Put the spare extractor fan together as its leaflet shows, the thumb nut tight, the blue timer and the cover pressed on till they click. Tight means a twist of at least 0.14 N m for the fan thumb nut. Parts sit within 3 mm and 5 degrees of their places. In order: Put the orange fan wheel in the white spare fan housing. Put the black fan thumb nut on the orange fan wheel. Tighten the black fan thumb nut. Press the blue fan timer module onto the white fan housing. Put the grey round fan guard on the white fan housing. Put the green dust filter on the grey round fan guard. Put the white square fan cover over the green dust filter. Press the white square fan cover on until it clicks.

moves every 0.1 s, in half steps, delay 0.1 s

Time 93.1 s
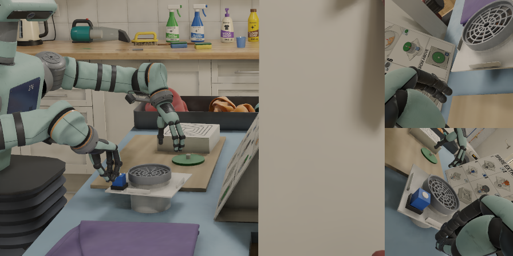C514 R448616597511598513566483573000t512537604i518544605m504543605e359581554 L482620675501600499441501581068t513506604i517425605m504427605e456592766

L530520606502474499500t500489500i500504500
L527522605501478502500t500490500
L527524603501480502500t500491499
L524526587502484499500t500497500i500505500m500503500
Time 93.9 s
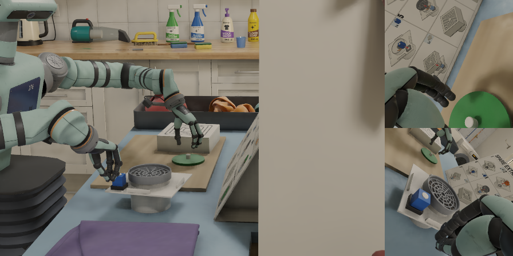C514 R448616598511598513566483573000t512537604i519544605m504543605e359581554 L492631713501600500422501562046t513492605i518434605m504433605e441592794

hold
hold
hold
L498520501498500501500t500496500i500505500m500505500
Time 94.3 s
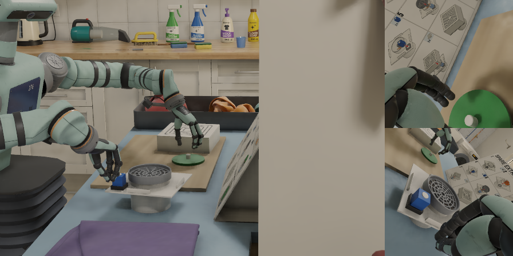C514 R448616598511598513566483573000t512537604i519544605m504543605e359581554 L492631713501600500421500562043t513489605i518433605m504433605e441592794

L498542501t500490500i500510500m500510500
L498540501t500488500i500512500m500512500
L499526502500500500500t500488500i500513500m500512500
L499512502t500488500
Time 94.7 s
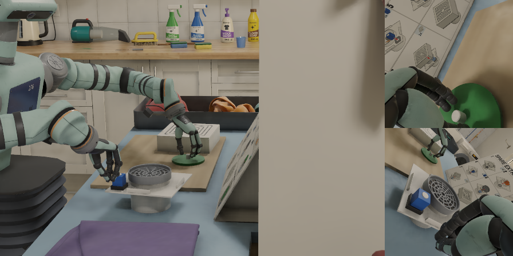C514 R448616598511598513566483573000t512537604i519544605m504543605e359581554 L492638713500600500421500562024t513480605i518443606m504443606e440596794

L498500501t500496500i500506500m500506500
Lt500495500i500504500m500504500
Lt500496499i500504499m500502499
Lt500492497i500506498m500503498
Lt501488496i500508497m500504498
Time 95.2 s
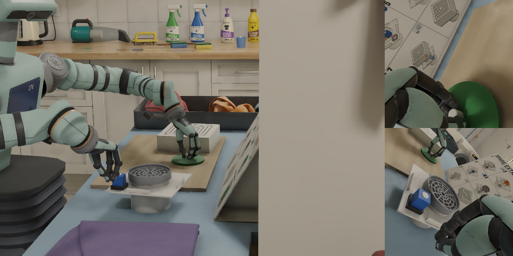C514 R448616598511598513566483573000t512537604i519544605m504543605e359581554 L492639713500600500421500562009t513473605i518451606m504450606e440597794

L498492501t501489496
L496470493500502500500
L492446479
L484440450500504500500
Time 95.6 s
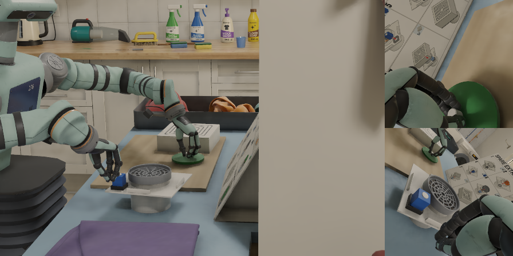C514 R448616598511598513566483573000t512537604i519544605m504543605e359581554 L492637712500600500422500562006t513471604i518452605m504451605e441596793

L477444423500508500500
L473452410500510500500
L470458407498512501500
L470462407500512500500
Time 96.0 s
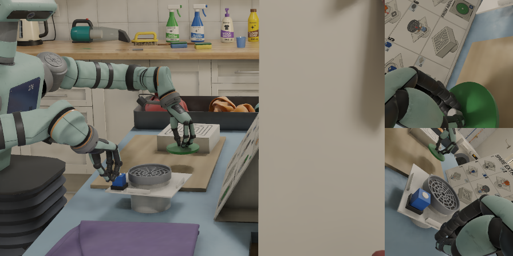C514 R448616598511599513566483573000t512537604i519544605m504543605e359581554 L488625697500600500425500566006t513470604i518452605m504451605e449592783

L470464407500512500500
L469468405498512501500
L469472403498514501500
L469474403498514499500e520498407
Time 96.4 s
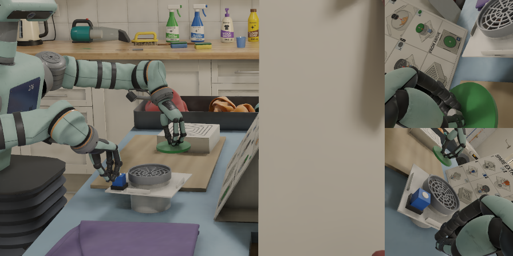C514 R448616597511599513566483573000t512537604i519544605m504543605e359581554 L482618676499600500431499573006t513470604i518453605m504451605e457589765

L469478405499512498500e513498407
L469482405499512498500
L469484403498512499500
L469490403498510501500
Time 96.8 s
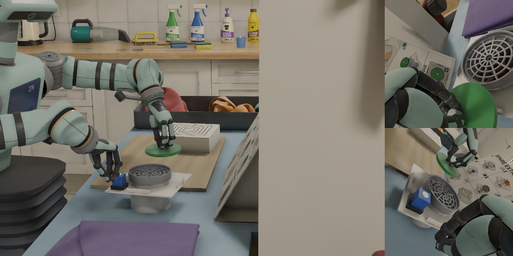C514 R448616597511599513566483573000t512537604i519544605m504543605e359581554 L476614654500600501439499579005t513470604i518453605m504451605e460587745

L470498409498508501500
L478512427498508499500
L485522452
L492514479
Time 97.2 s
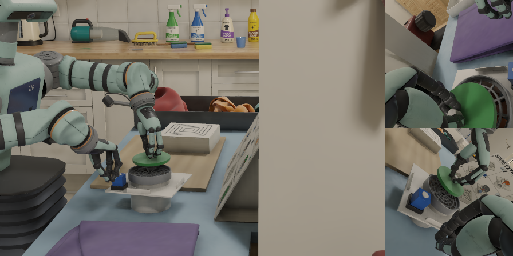C514 R448616597511598513566483573000t512537604i519544605m504543605e359581554 L470615633499600501445499583005t513470604i518453605m504451605e458586726

hold
L499498504
hold
L499498502
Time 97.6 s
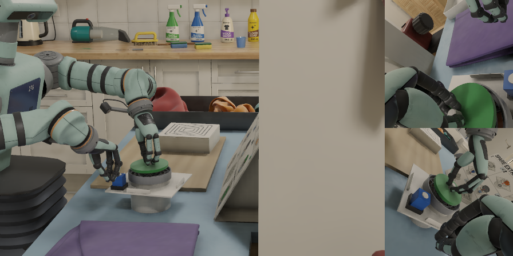C514 R448616598511598513566483573000t512537604i519544605m504543605e359581554 L469617630500600500445500584005t513470604i518453605m504451605e457587723

L499504502
L499512502
L499514504
L499512504
